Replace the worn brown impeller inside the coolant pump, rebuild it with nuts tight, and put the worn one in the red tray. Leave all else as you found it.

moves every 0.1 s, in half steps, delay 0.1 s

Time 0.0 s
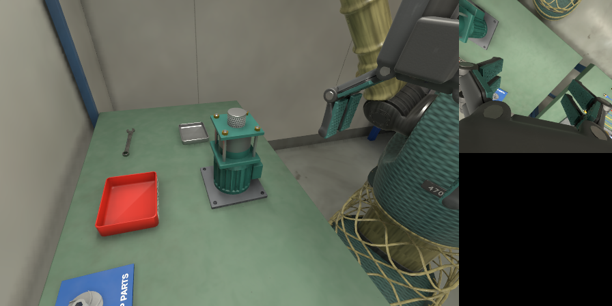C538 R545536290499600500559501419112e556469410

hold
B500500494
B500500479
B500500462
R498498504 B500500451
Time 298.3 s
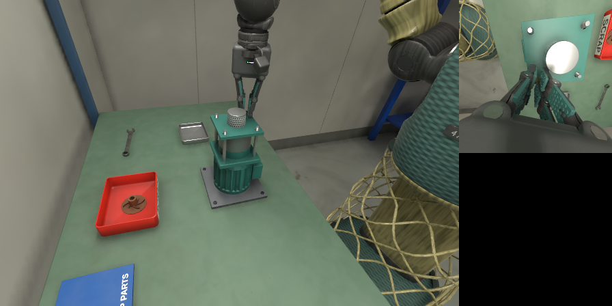C538 R515563373500600500400500509008e566437457

R500500500500500502510
hold
R502500500502500500500
hold
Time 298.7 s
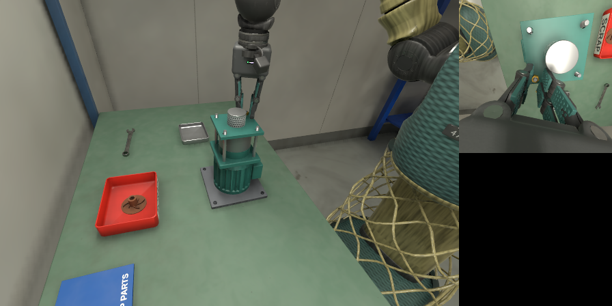C538 R515563373500600501400500510018e567437457

R500498498
R500480498500496500500
R502458500500488500500e514502527
R505450508500456500500e509520557
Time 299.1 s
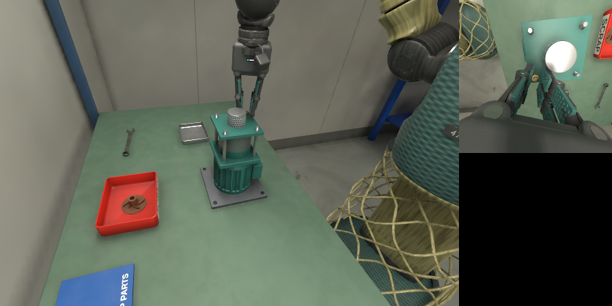C538 R515559373500600501400500506018e568436459

R509458517498418500500e499542578
R517480533500398500500e492558595
R526500546500394500500e492570599
R530524552500394498500e492580597
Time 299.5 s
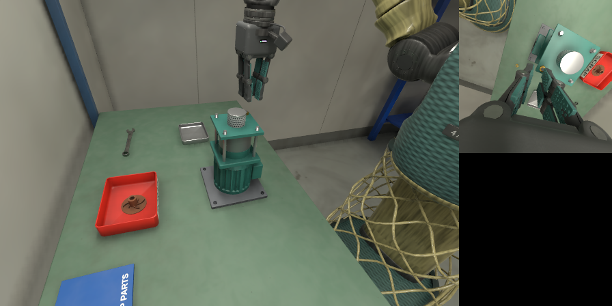C538 R518554380499600500419500441018e568448478

R530542552500394500500e489586587
R524564542500394500500e480586570
R521580534502392500500e472586553
R516590525502394500500e467580537
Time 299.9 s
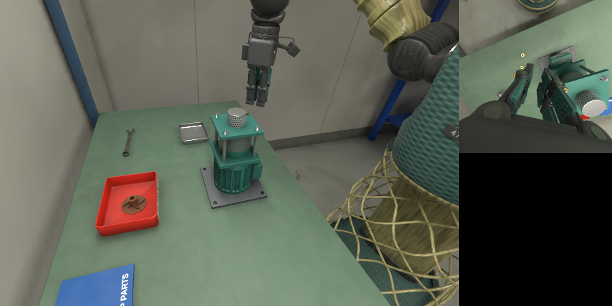C538 R524567389500600500486500401018e564467494

R512596519500392500500e466574525
R509598513500392500500e465564513
R507596507500394500500e466556503
R504588506500394500500e468548497
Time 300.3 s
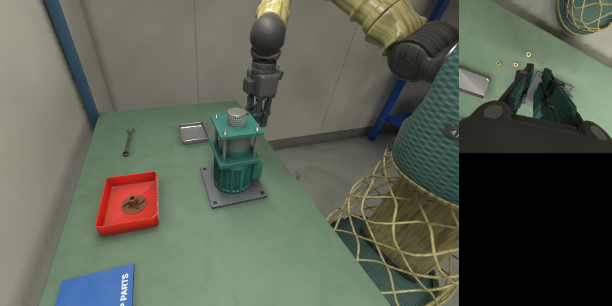C538 R526588393500600500561500421018e556481498

R504578504500394500500e471542494
R502562502500402502500e475532492
R502550498498412502500e481524494
R500528498500444500500e488512495
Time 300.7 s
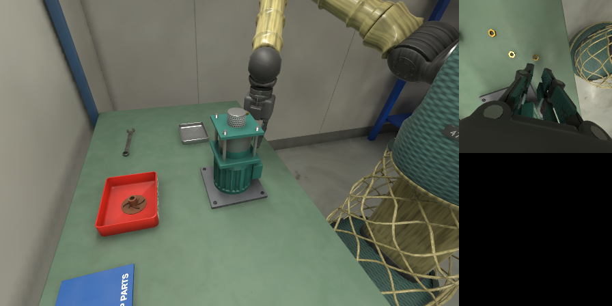C538 R526603393500600500598500482018e551488496

R500510500500478500500e496506498
hold
hold
R504514518500500500507
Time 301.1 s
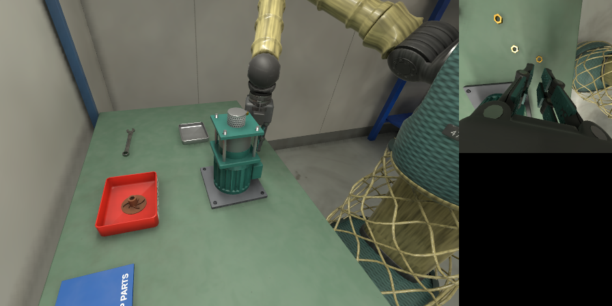C538 R526604393500600500600500492018e550489496

R505532536
R505538538
R502534526
R501530512e499520508
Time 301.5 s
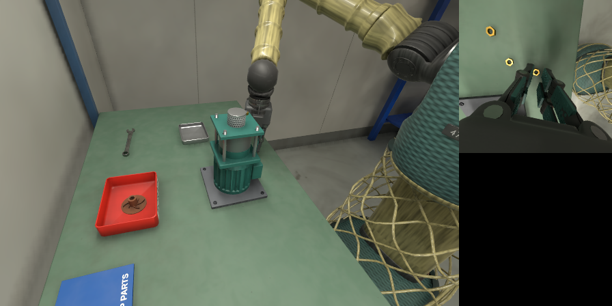C538 R527611400500600500600500492018e553494501

R502526504
R502516500
hold
hold
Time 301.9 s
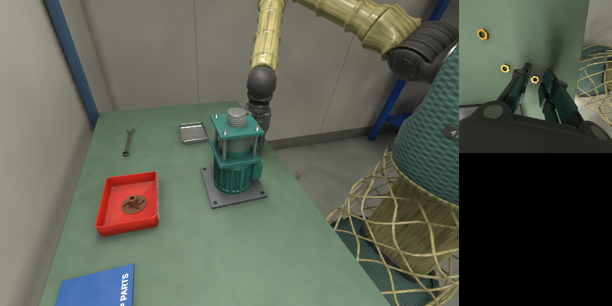C538 R527615401500600500600500492025e552496501

hold
hold
R500502500500500500490
R500502500500500500475
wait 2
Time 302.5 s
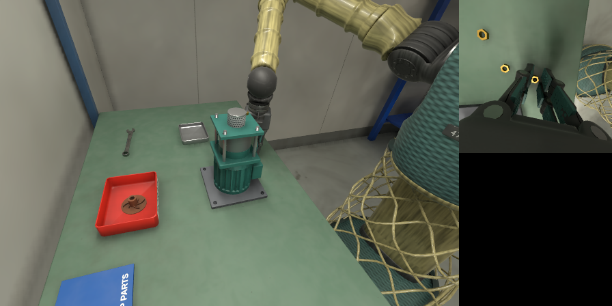C538 R527615401500600500600500492008e552496501

hold
hold
R500486498500498500500
R500462498500492500500
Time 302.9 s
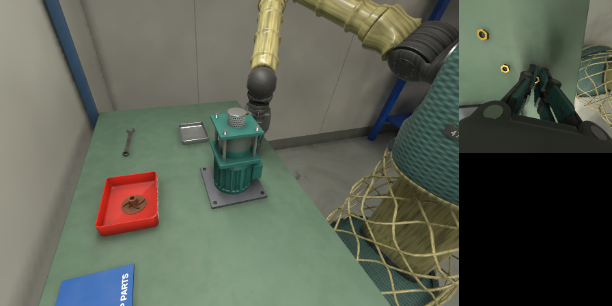C538 R527614401500600500600500493008e552496501

R500430498500474500500e528488522
R502404498500446500500e537486529
R499390494500426500500e536480525
R497384490502420500500e529476516
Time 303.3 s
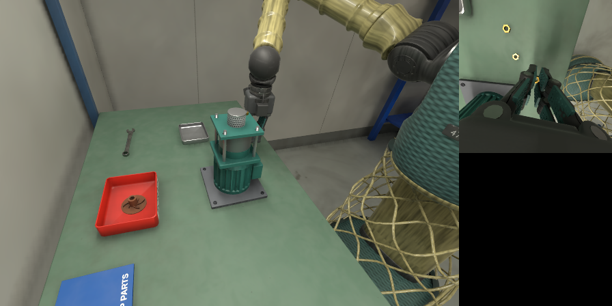C538 R526595400499600500596501528008e559493507

R493380485502418500500e522472504
R490380479502418500500e514466495
R487384469500418500500e504458482
R483392459500418498500e495452470
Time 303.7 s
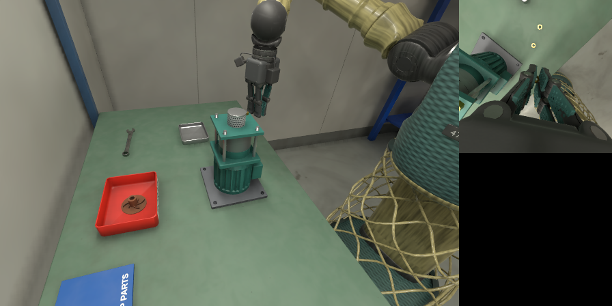C538 R524570396499600500563500577008e563486507

R478406452500418498500e486450457
R473420444500418500500e478452448
R470438434500420500500e467456439
R466460425500420500500e458464429
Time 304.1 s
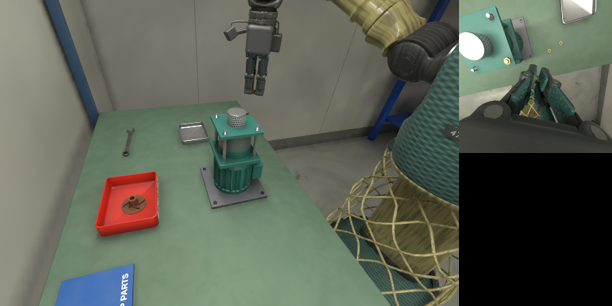C538 R519553384500600501508499600008e558475496

R459478413500420500500e449470418
R454492402498420500500
R453504396498420500500
R453514398498418502500
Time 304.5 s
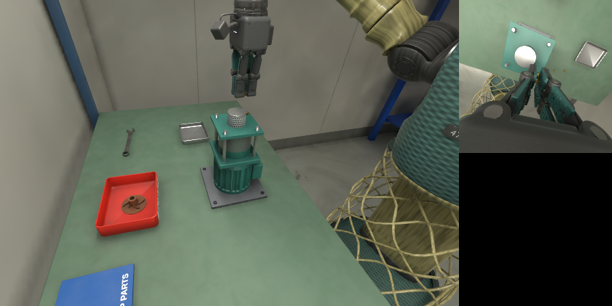C538 R509550364501600501451499587008e546470476

R458524411498418502500e445514418
R466536431498420500500e451528440
R478540458498430500500e463532463
R490536481498450502500e477528488
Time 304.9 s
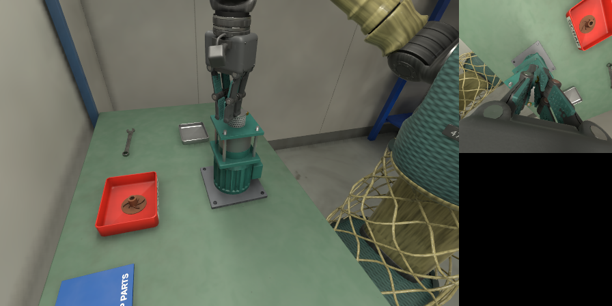C538 R502557349500600501411500546008e536474461

R499526494498470502500
hold
hold
R500500500500500500500
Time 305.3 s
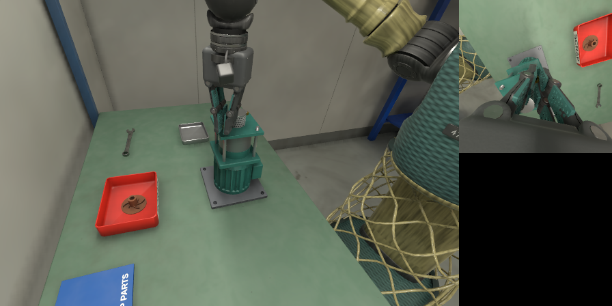C538 R502560348499600500406499533008e534476461

hold
hold
R500498500
hold
R500498500
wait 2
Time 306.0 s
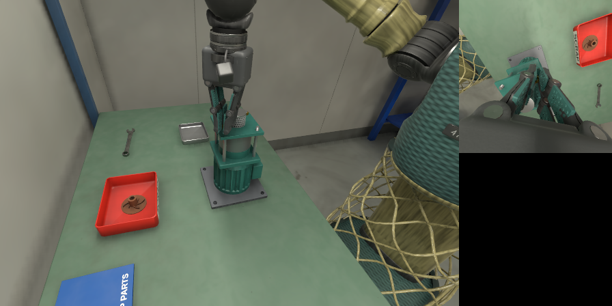C538 R502560348500600500406499533008e534476461

hold
R502504500
R502508500
R502508500
R502508498
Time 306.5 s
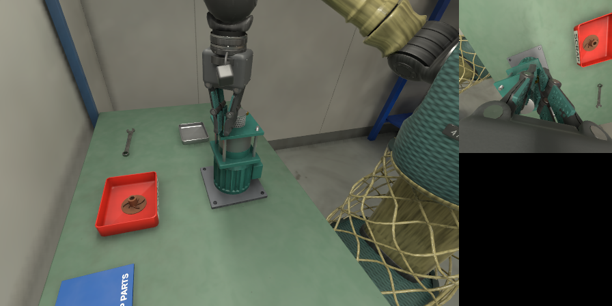C538 R502562349500600500406499533008e534476461

R502508498
R500508500
R500504500
hold
hold
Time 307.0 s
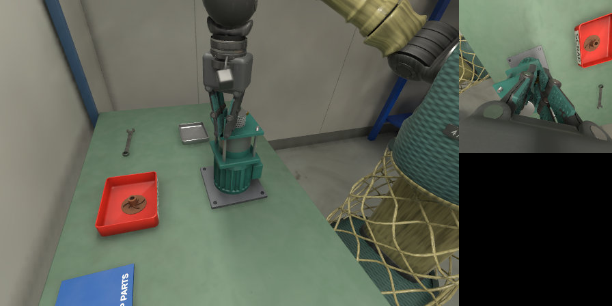C538 R502563348499600501406499533008e534477461

R500504500500544500500e504494498
R500502500500590500500
R500502500500606500500e511472489
R500502500500608500500
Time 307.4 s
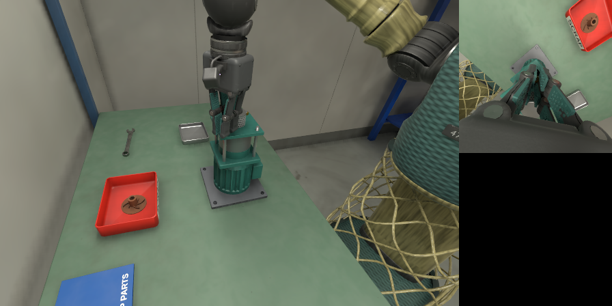C538 R502563348500600500435500576008e536473459

R500502500500608500500
R500502500500608500500e517464483
R500502500502608500500
R500502500502608500500e518462478
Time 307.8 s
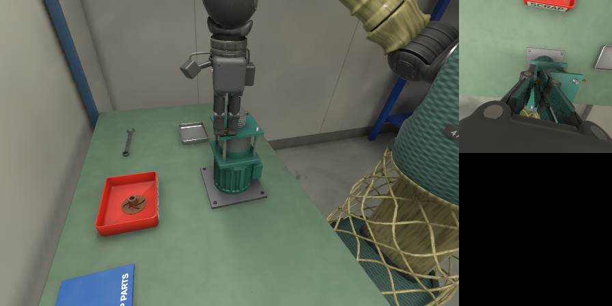C538 R502563348500600500509500600008e539465456

R500502500500610500500
R500502500500612500500
R500502500502612500500e525452466
R500502500502614500500
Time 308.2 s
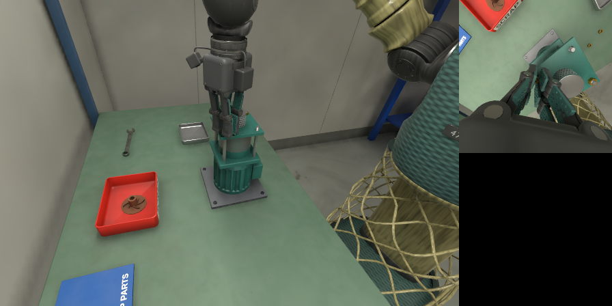C538 R502563349500600500580500561008e544456450

R500502500502614500500
R500502500502616500500e532446451
R500502500502616500500
R500502500500618500500
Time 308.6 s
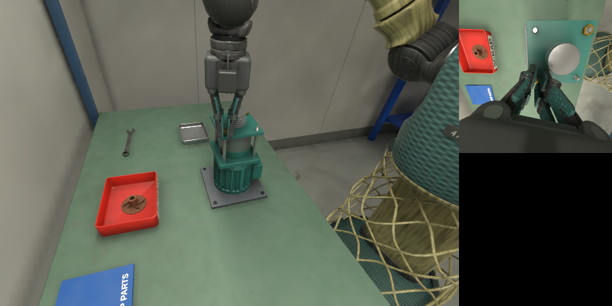C538 R502563349500600500598500479008e551444440

R500502500502618500500e542446432
R500502500502620500500
R500502500502620500500
R500502500502618500500e549454414
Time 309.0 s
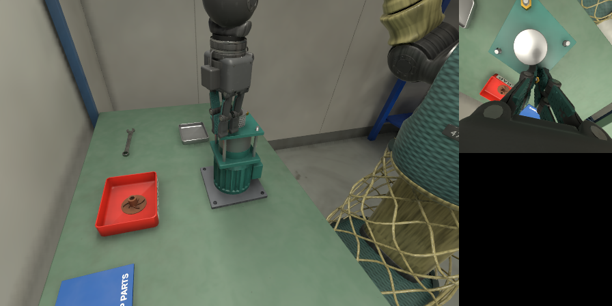C538 R502563349500600500545500411008e561433425

R500502500502618500500
R500502500502618500500e550466407
R500502500502618500500
R500502500502620500500e550476399
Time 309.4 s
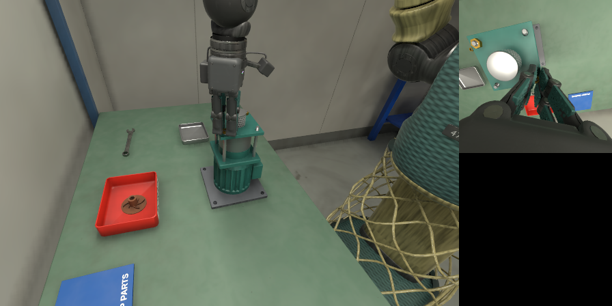C538 R502563349500600499460499408008e572425406

R500502500502618500500
R500502500502618500500
R500502500504618500500e547498396
R500502500504618500500
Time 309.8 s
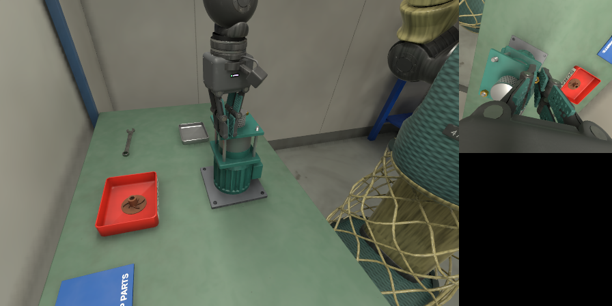C538 R502562349500600500404499474008e582423385

R500502500502618500500
R502502500502618500500
R500502500502618500500e544524398
R500502500502608500500e532522423
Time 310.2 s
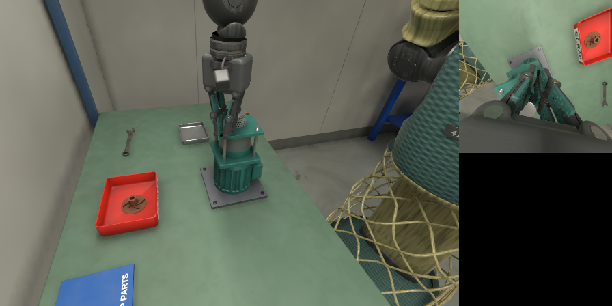C538 R502562349500600500419500558008e591426364

R500502500502596500500e517514458
R500502500502574500500e503504488
R500502500502538500500
hold
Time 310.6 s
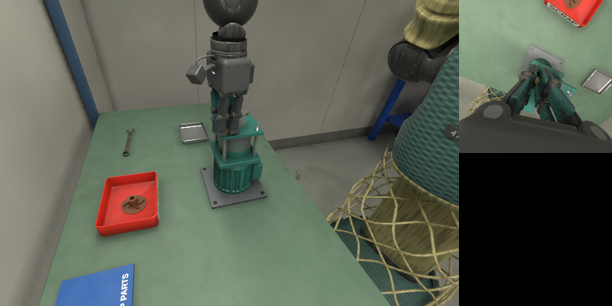C538 R502562349499600500459499591008e593427359

hold
R500502500500498500510
R500502500500498500508
hold
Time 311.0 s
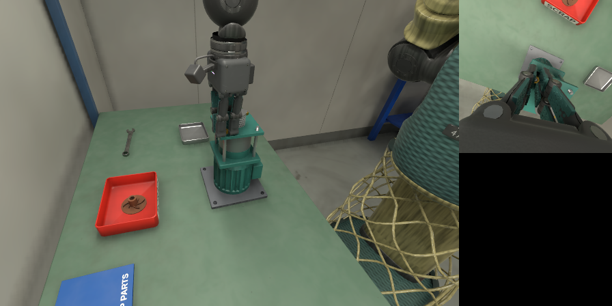C538 R502563349499600501459499591016e593427359

R502500500500500500500
R502498500500496500500
R500500500500458500500e483488540
R500500500500414500500
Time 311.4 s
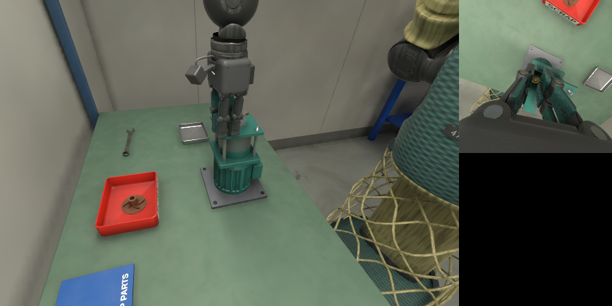C538 R502563349499600501449499586016e592427362

R500498502500392500500
R500498500500390500500e458484596
R502498498500388500500
R500500500500388498500
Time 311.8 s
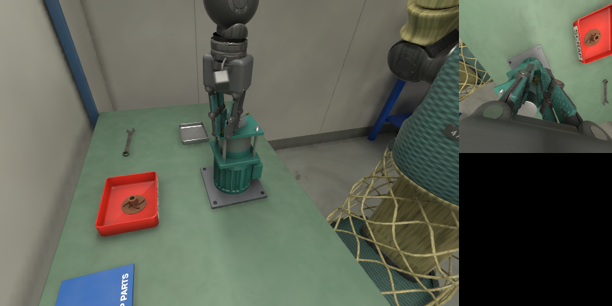C538 R502563349499600501402499521016e584423382

R500500500500388498500
R500498498498388500500e452508596
R502498500498388500500
R500500502500390500500e452520594
